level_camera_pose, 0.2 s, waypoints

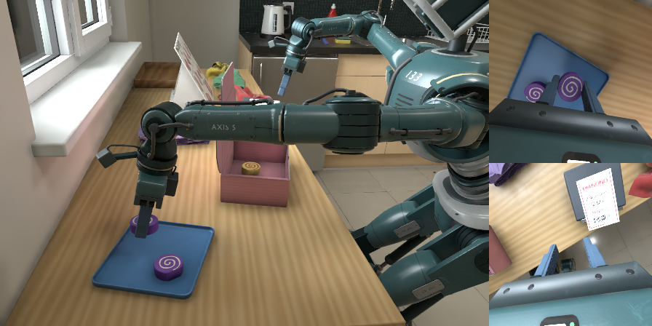R 144 337 1287, -24 97 5, 22 0 98, 50. L -177 422 598, -24 97 -2, -14 -1 99, 42. Base. Camera 488, 2 43 90, 100 -4 0
R536584572476597505522500598050 L456606399476597498486499599042 B500500500

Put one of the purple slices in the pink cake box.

L457599400476597498486499599040
